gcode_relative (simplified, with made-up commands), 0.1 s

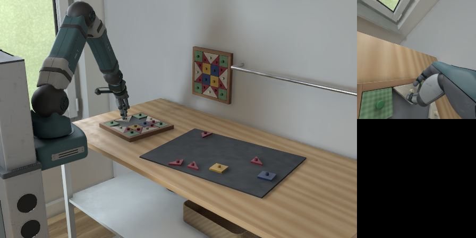R 536 310 38, 7 -12 -99, 73 68 -4, 13, tips 15 27 125, 15 66 125, 7 44 74. Base. Camera -488 -1322 710, 60 73 -34, 77 -64 0

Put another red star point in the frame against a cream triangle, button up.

G91 G1 X0.0 Y0.2 Z7.9 A0.0 B0.0 C0.0 S12.4
